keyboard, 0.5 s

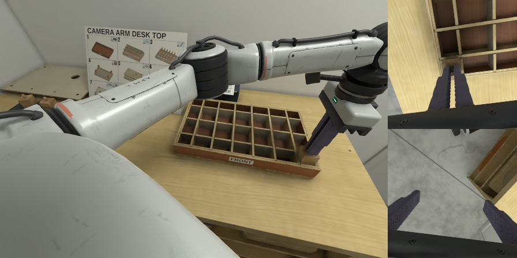R 451 302 -125, 0 100 0, -28 0 96, 128. L 318 362 279, 1 100 -3, 21 2 98, 8. Base. Head 41 46. Camera 463, 0 72 70, 100 0 0

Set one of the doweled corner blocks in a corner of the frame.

L> d2 f12 s2 i1 x8
